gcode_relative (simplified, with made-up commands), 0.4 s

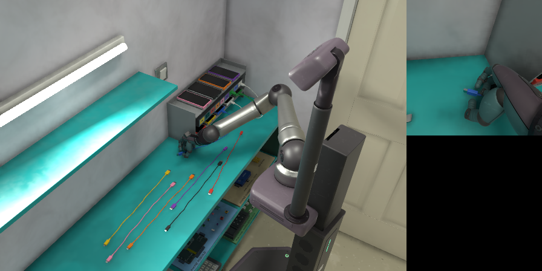R 633 49 812, 17 40 -90, 92 -39 0, 14, tips 17 26 106, 17 67 107, 6 43 74, -10 40 66, -22 39 60. Base. Camera -439 1069 2165, 52 -57 -64, -73 -68 1

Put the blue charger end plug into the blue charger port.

G91 G1 X-11.2 Y4.1 Z1.2 A0.0 B0.0 C0.0 S14.2
